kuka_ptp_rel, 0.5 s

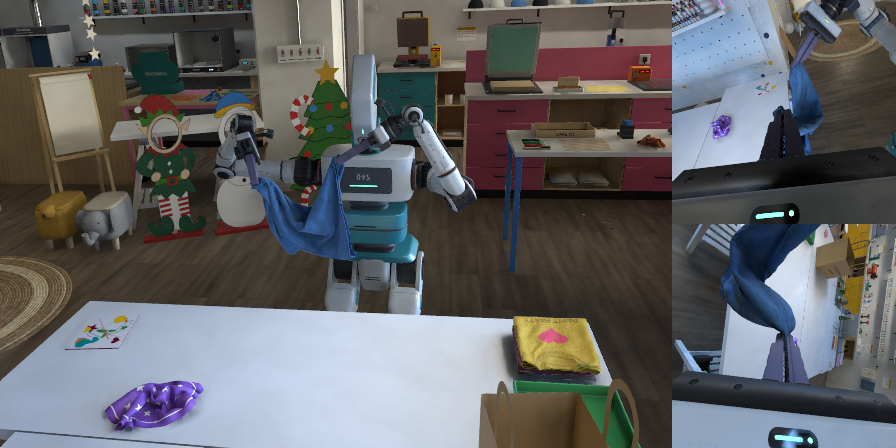R joints 124 87 -75 122 107 -78 -59, 426 -299 1148, 71 37 -60, 63 3 77, 4. L joints 91 21 -30 94 99 -91 -11, 435 -15 1233, 18 -84 -51, -98 -10 -16, 3. Torso joints 255. Base. Camera 2229 409 1725, -91 -22 -35, -22 97 -4

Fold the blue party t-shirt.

R: PTP_REL {A1 -2.99, A2 1.03, A3 -1.47, A4 4.62, A5 -1.93, A6 4.86, A7 1.75}
R: GRIP(0.5)
L: PTP_REL {A1 8.44, A2 1.64, A3 -2.13, A4 0.00, A5 -5.26, A6 -4.94, A7 -8.66}
L: GRIP(4.4)
